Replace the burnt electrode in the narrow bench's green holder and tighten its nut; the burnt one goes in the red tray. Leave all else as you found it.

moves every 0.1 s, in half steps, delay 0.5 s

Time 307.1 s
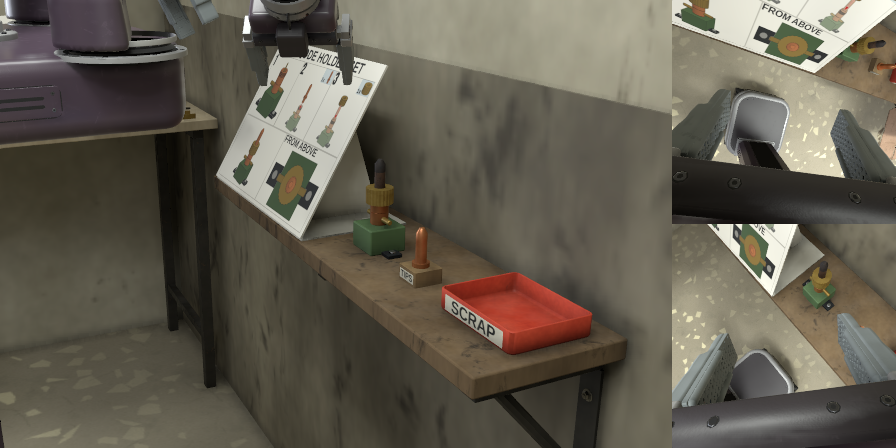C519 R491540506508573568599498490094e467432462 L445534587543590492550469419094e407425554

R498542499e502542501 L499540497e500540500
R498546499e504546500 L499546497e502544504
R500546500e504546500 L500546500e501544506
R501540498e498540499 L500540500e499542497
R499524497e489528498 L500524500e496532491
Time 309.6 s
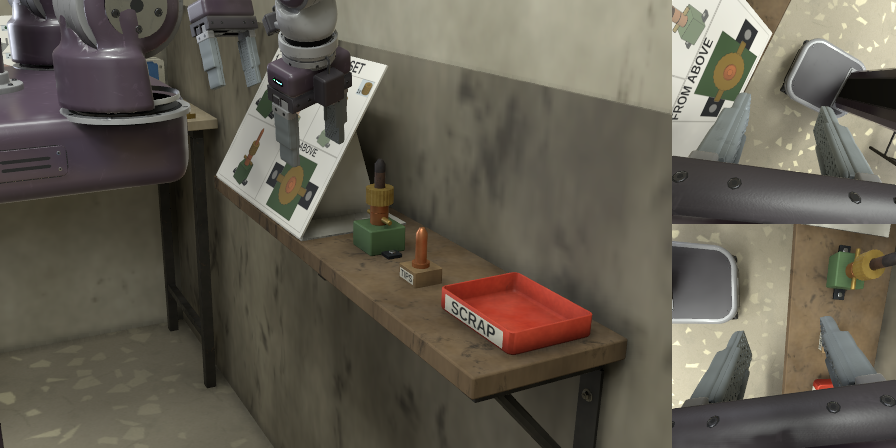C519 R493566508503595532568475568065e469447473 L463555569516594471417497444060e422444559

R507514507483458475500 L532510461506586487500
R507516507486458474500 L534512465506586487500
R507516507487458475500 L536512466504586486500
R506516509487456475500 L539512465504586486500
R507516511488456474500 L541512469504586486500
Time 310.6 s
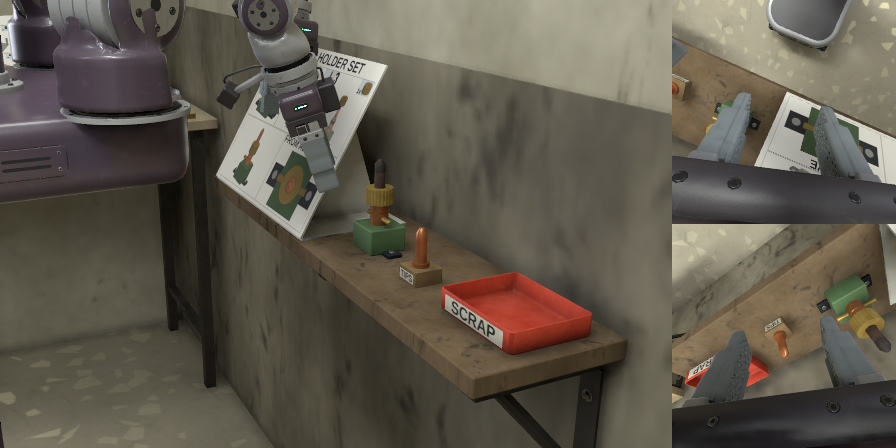C519 R498576513532593516483489598065e465456484 L482562550492597479453515587060e443453552

R506528525507454478500 L569514492507584485500
R506528525512458481500 L573514497509580486500
R504526524519464486500 L569512499509572486500
R502522520521472490500 L557508503507556488500
R499518516519480493500 L542506505505540492500
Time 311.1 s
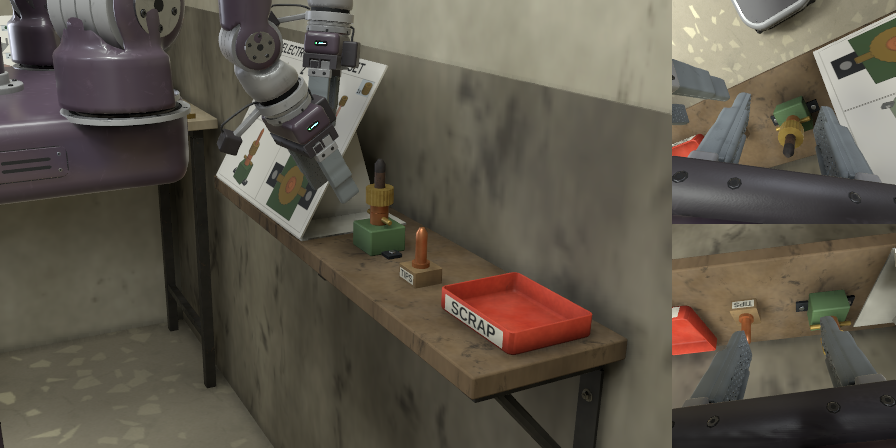C519 R500582518545584530442502581065e467465489 L498566544492599490534512593060e453459546

R499508509512490496500 L521502504503520495500
hold
hold
hold
R498500499
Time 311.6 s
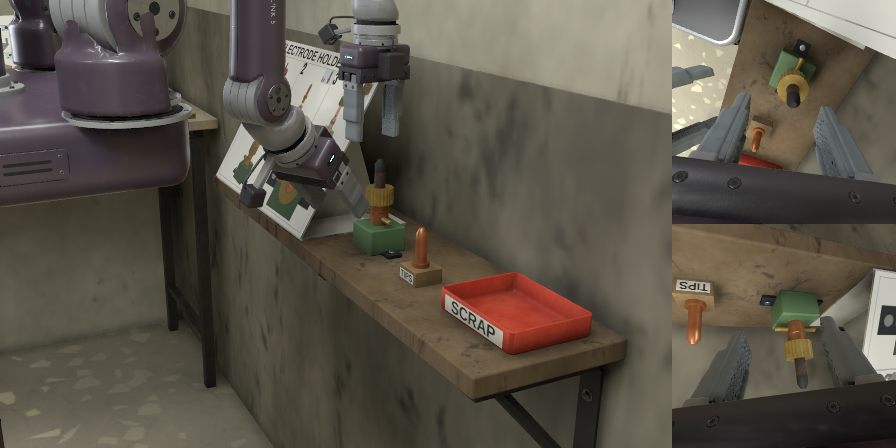C519 R502589524542572555420501560065e474478489 L515569544499600499582501557060e462467544

hold
hold
hold
hold
L497512501
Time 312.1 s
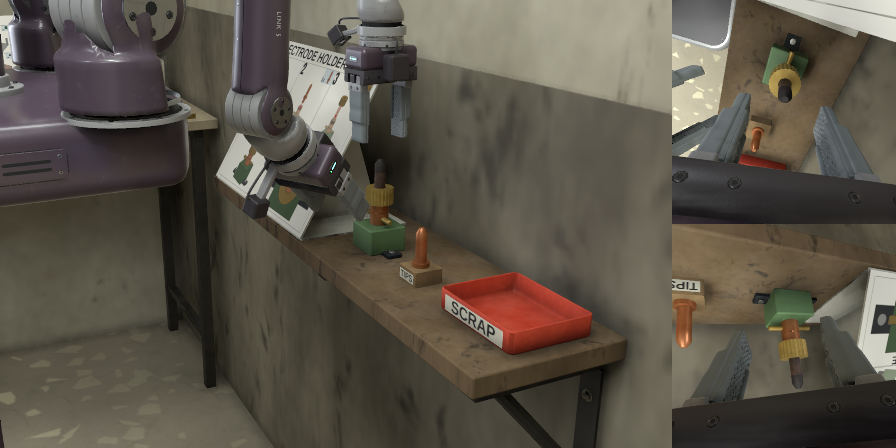C519 R502590525542571557419500559065e475479489 L516569545500600500584500555060e462468544

L497528501
L498544499
L498556499
L498562499
L497558501
L497550501
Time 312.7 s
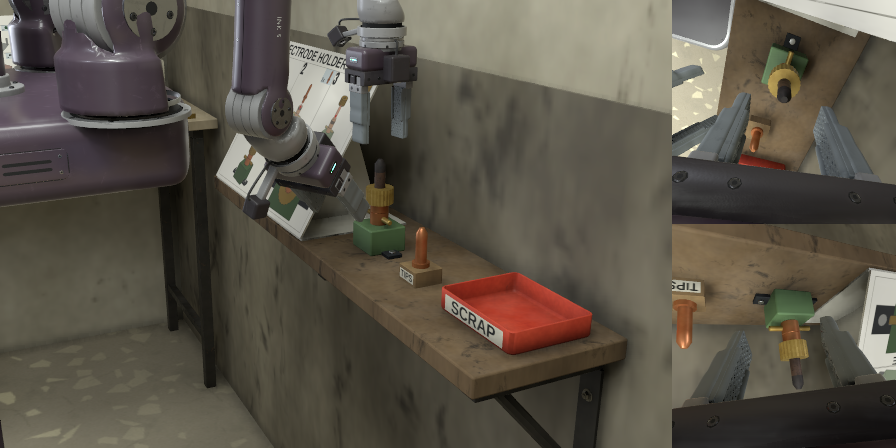C519 R502590524542571557419500559065e475479489 L516571545500600500583500555060e463469544

L496542500
L498530499
L498518499
hold
hold
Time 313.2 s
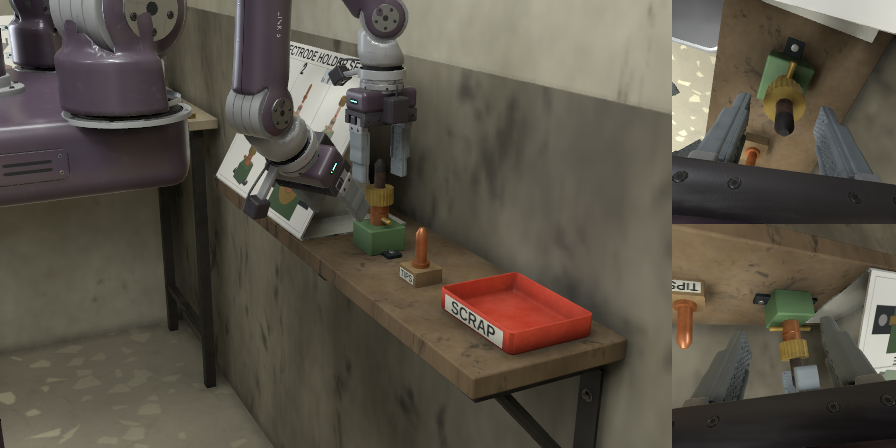C519 R502590525542571557419500559065e475479489 L516587545499600500583501555060e469479544

hold
hold
L498500499500502500460
L498500499500502500460
L497498501500500500460
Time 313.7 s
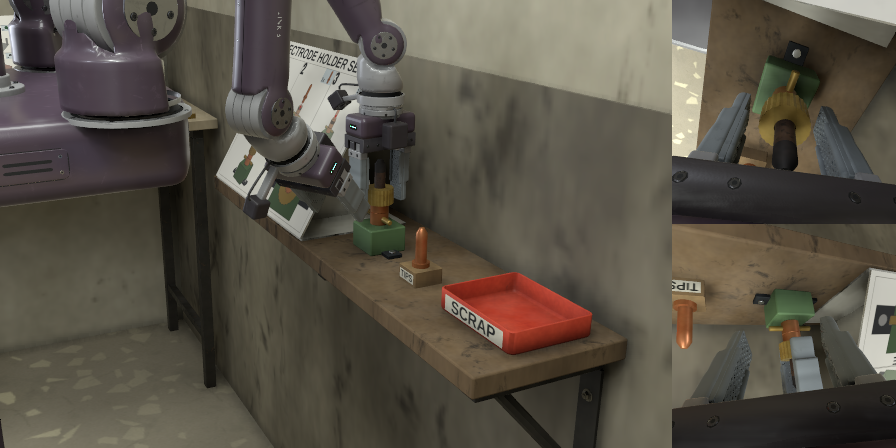C519 R502590525542571557419500559065e475479489 L516593545500600500583500555060e471483544

L496498500500500500490
L497498501500474500490
L497498501500430500490
L497498501500402500500
L497498501500394500500
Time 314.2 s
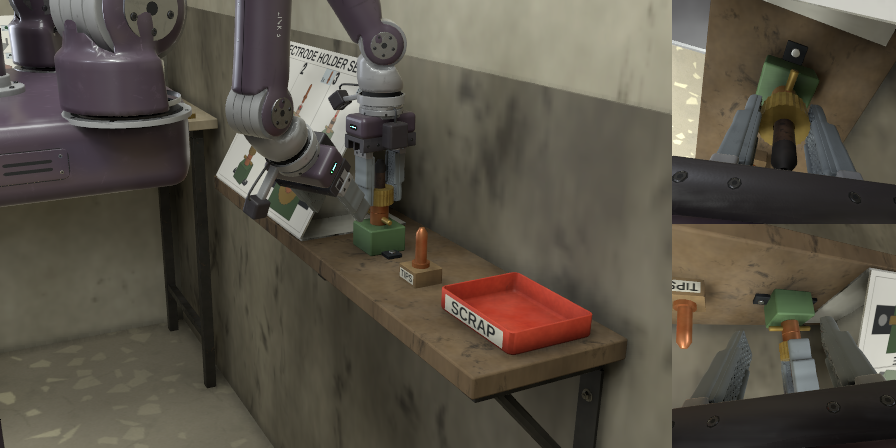C519 R502590525542571557419500559065e475479489 L516593545500600500584500555041e471483544

L497498501500390500500
L497498501500390500500
L497498501500392500500
L497498501500392500500
L497498501501392498500
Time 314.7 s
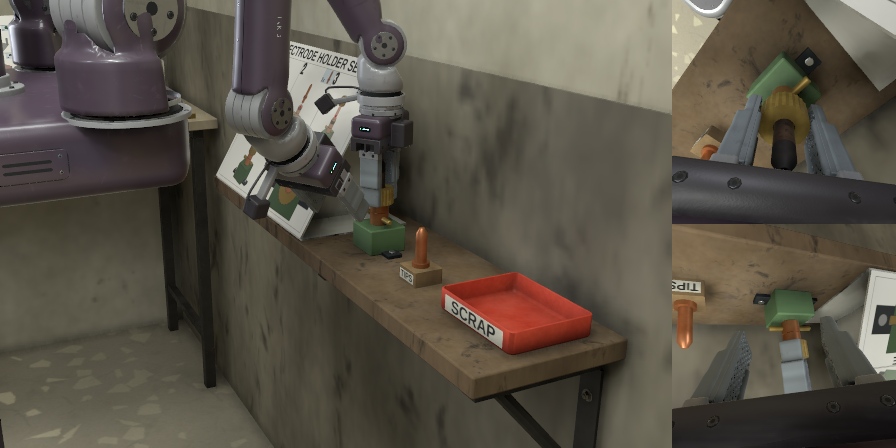C519 R502590524542571557419500559065e475479489 L516593545500600500533500595041e471483544

L497498501501392498500
L497498501500390500500
L497498501500390500500
L497498501500392500500
L497498501500392500500
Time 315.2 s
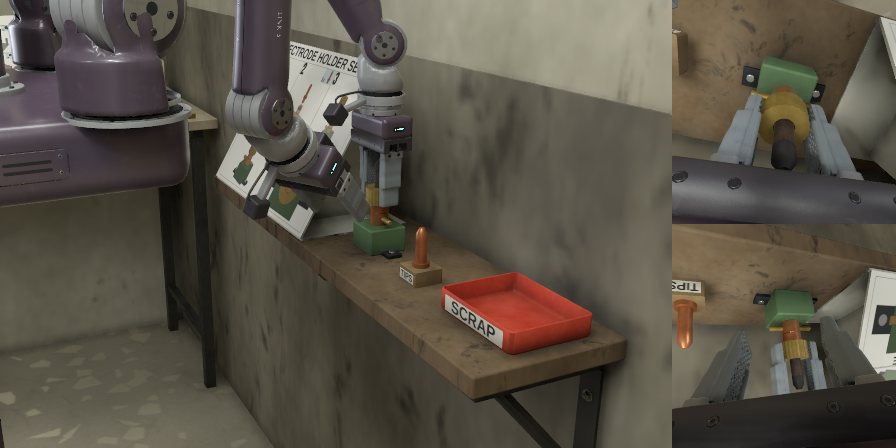C519 R502590524542571557419500559065e475479489 L516593545500600500435500576041e471483544

L497498501500392500500
L497498501500392500500
L497498501501392498500
L497498501501392498500
L497498501501416498500
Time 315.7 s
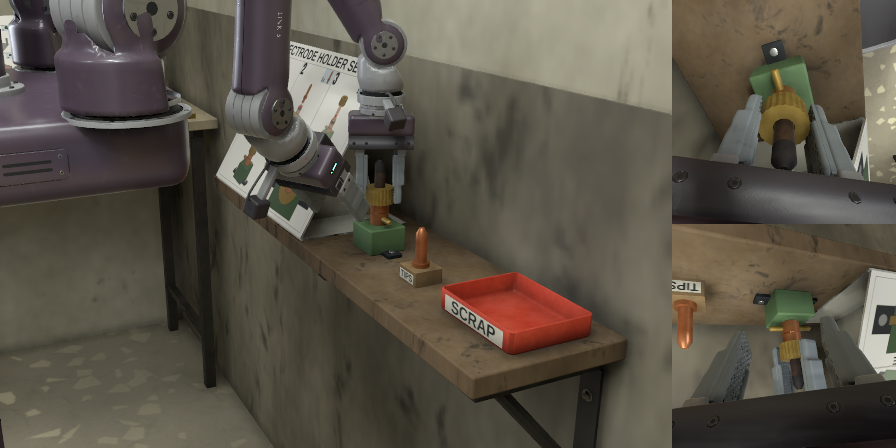C519 R502590524542571557419500559065e475479489 L516593545500600500402500481041e471483544

L497498501501460498500
hold
hold
L497498501500500500511
hold
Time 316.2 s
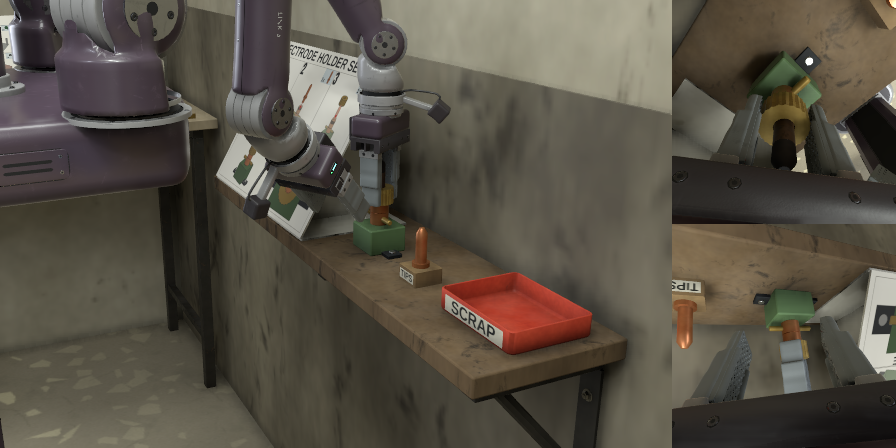C519 R502590524542571557419500559065e475479489 L516593545500600500460500409041e471483544

hold
L498498499
L498498499501508498500
L498498499501546498500
L497498501500588500500
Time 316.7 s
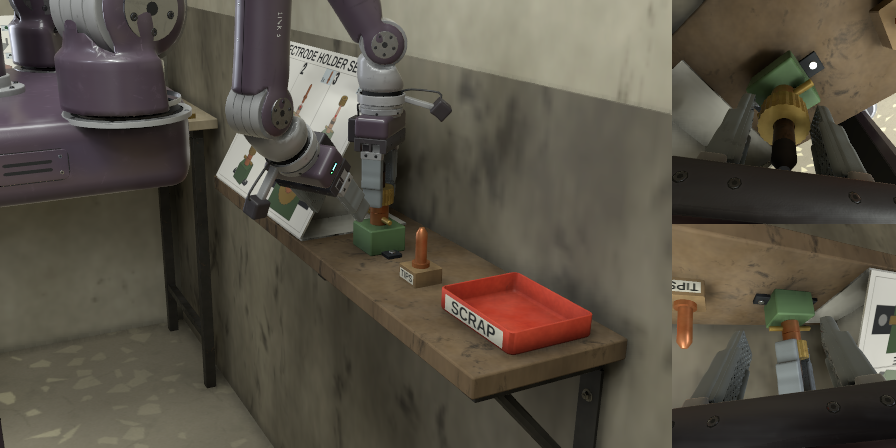C519 R502590525542571557419500559065e475479489 L516593545499600500464500407052e471483544

L497498501500604500500
L497498501500608500500
L498498499500610500500
L498500499500608500500
L498500499500608500500
L497498501500608500500
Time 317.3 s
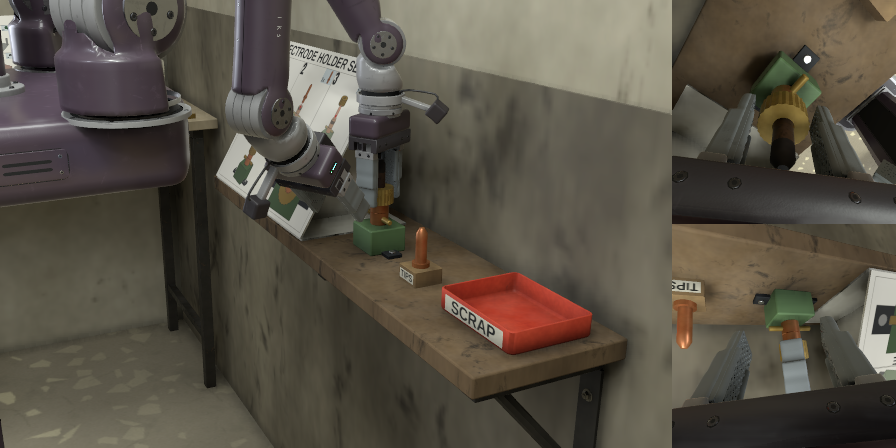C519 R502590524542571557419500559065e475479489 L516593545500600500426500432052e470482544

L497498501500608500500
L497498501500608500500
L498498499502608501500
L498498499502608501500
L498498499500608500500
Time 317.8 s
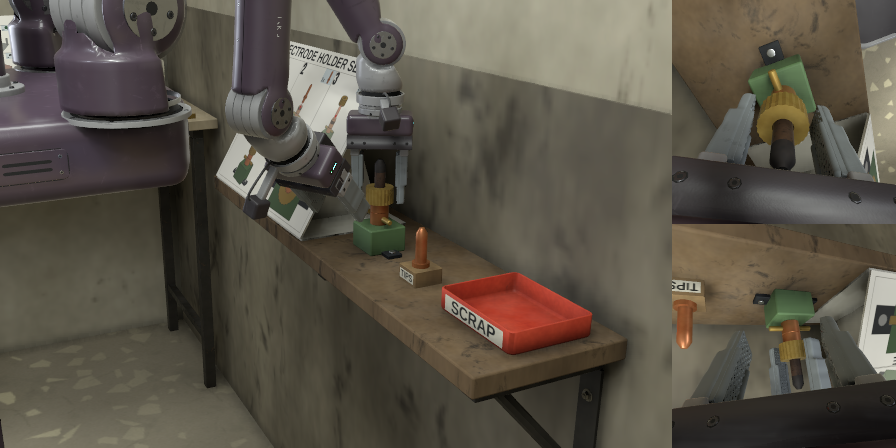C519 R502590525542571557419500559065e475479489 L516593545500600500404500529052e470482544

L497498501500610500500
L497498501500610500500
L497498501500608500500
L498498499500608500500
L498498499500600500500
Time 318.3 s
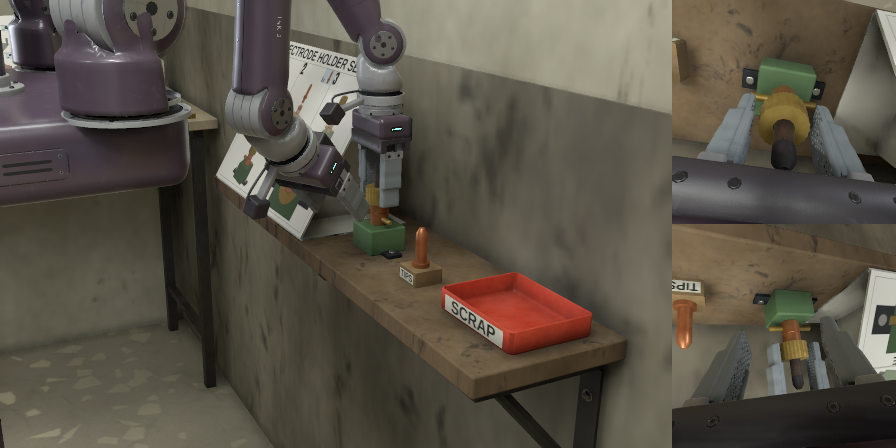C519 R502590525542571557419500559065e475479489 L516593545500600500477500597052e470482544

L498498499500562500500
hold
L497498501501502498500
hold
hold
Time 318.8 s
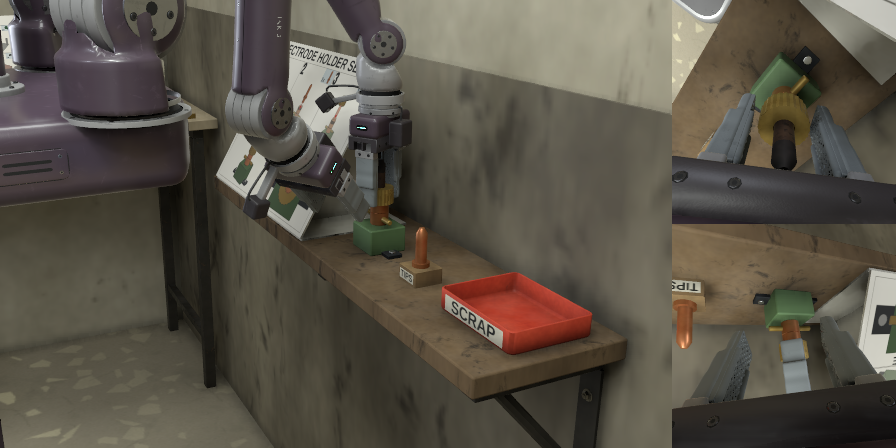C519 R502590525542571557419500559065e475479489 L516593545500600500573500569052e470482544

L498500499500500500460
L498500499500500500460
L498498499500500500460
L496498500500500500490
L497498501500492500490
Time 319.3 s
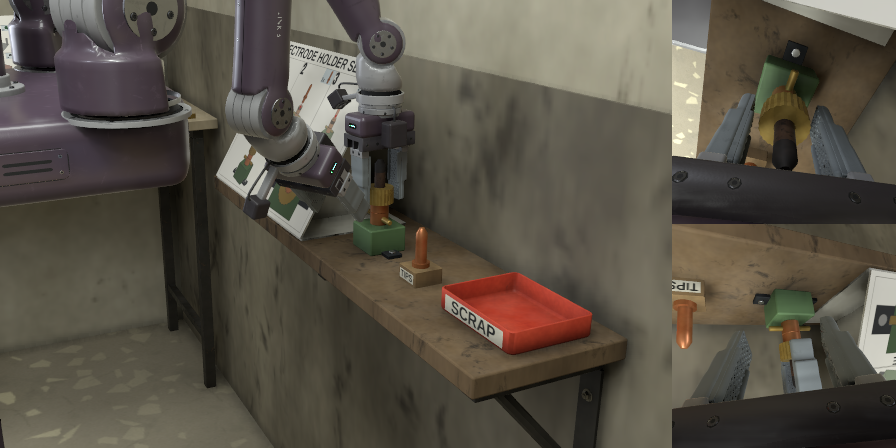C519 R502590525542571557419500559065e475479489 L516593545500600500584500555052e470482544

L497498501500454500490
L497498501500412500500
L497498501500394500500
L497498501500392500500
L497498501500392500500
